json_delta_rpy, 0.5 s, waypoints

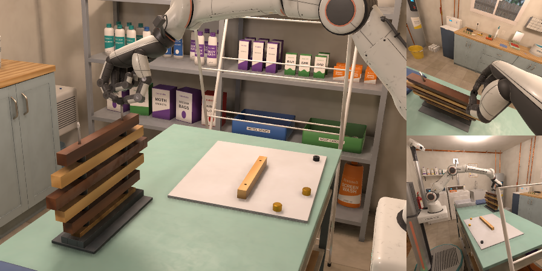R 844 -43 291, 1 35 -94, 100 -3 0, 6, tips 25 46 155, 26 84 157, 9 63 92, -14 60 83, -31 58 75. Base. Camera 221 1047 664, 32 -88 -34, -94 -35 2

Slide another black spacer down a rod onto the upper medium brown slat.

{"arm": {"position": {"x": 0.1, "y": 0.3, "z": -25.2}, "grip": 0.00, "thumb": {"thumb_x": 0.6, "thumb_y": 3.8, "thumb_z": -1.3}, "index": {"index_x": 0.7, "index_y": -4.1, "index_z": -2.0}, "middle": {"middle_x": 0.0, "middle_y": -0.2, "middle_z": -0.3}, "ring": {"ring_x": -0.1, "ring_y": 0.0, "ring_z": 0.0}, "little": {"little_x": 0.3, "little_y": 0.1, "little_z": -0.4}}, "base": {"forward": 0.0, "left": 0.1, "turn_left": 0.0}}
